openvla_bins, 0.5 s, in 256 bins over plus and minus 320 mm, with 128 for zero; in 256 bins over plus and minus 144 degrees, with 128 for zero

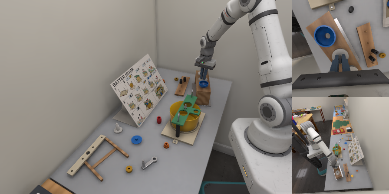R 356 -125 1145, 6 80 60, -80 -32 51, 8. Base. Camera 741, -7 -80 -60

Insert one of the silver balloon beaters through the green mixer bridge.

125 101 108 128 128 128 1 128 128 128
